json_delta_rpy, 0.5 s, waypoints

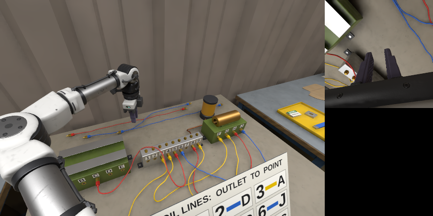R 784 -105 168, 0 1 -100, 89 -46 0, 23. Base. Camera 250 -32 629, 74 -30 -61, -37 -93 0

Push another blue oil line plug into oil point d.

{"arm": {"position": {"x": 80.0, "y": 59.7, "z": -46.3}, "rotation": {"roll": 0.0, "pitch": -0.1, "yaw": 25.3}}}
